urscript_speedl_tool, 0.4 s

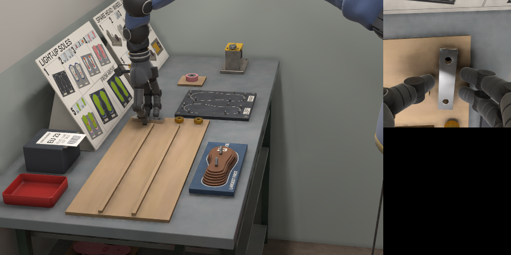R -154 757 1808, 8 100 -1, 29 -1 96, 34, tips 0 -29 176, 15 27 177, -15 28 178. Camera 789, -1 41 91, 100 3 0

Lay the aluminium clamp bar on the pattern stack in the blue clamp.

speedl(in_tool([0.000, 0.001, 0.001, 0.00, 0.00, 0.00]), a=5)
rq_move(212)
set_thumb([0.000, 0.011, 0.002])
set_index([0.000, -0.009, 0.001])
set_middle([0.000, -0.011, 0.000])
